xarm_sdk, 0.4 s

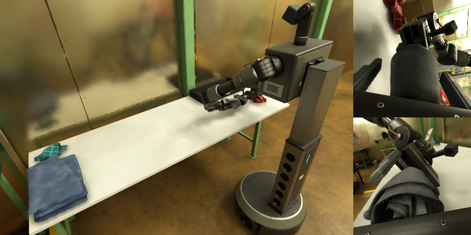R 474 24 108, 4 100 -5, 100 -4 4, 4. L 471 8 105, -24 -96 -12, -49 1 87, 104. Base. Camera -567 1183 964, 72 -43 -54, -55 -83 -7
right.set_servo_cartesian([473.7, 23.8, 108.5, 140.1, -86.3, 127.8])
right.set_gripper_position(32)
left.set_servo_cartesian([470.6, 8.0, 104.7, 97.8, -28.6, -17.5])
left.set_gripper_position(805)
base.move(0.0, 0.0, 0.0)

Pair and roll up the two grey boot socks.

right.set_servo_cartesian([473.7, 23.8, 108.5, 142.1, -86.4, 125.8])
right.set_gripper_position(0)
left.set_servo_cartesian([469.1, 4.5, 107.4, 98.1, -29.0, -17.7])
left.set_gripper_position(526)
base.move(-0.2, 0.0, 0.0)
